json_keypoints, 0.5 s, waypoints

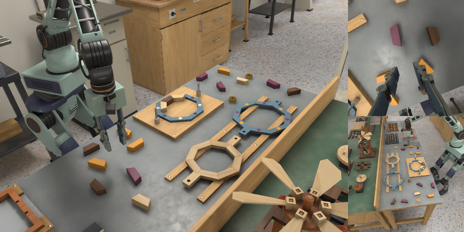R 505 -338 102, -1 1 -100, -51 -86 0, 38. Base. Camera 973 -901 662, -35 75 -56, 92 39 -5
{"arm": {"points": [506.0, -338.8, 221.5, 519.3, -313.3, 101.4, 489.7, -363.0, 101.6]}, "base": [0.0, 0.0, 0.000]}

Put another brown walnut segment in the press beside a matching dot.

{"arm": {"points": [500.8, -449.0, 191.3, 511.2, -422.6, 71.2, 488.7, -476.0, 71.5]}}
